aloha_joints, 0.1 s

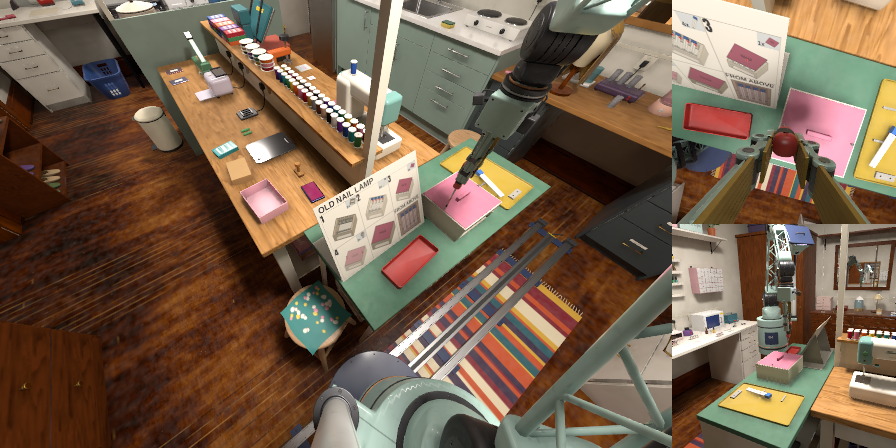R joints -13 26 112 0 41 -60, 686 148 1076, 0 0 -100, 95 -30 0, 31. Torso joints 149. Base. Camera 41 245 1565, 48 27 -84, 50 -87 0
[-0.220, 0.462, 1.960, 0.003, 0.722, -1.049, 0.17, 0.149, 0.000, 0.000, 0.000]

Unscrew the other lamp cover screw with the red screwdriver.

[-0.219, 0.463, 1.958, 0.005, 0.722, -0.694, 0.00, 0.149, 0.000, 0.000, 0.000]
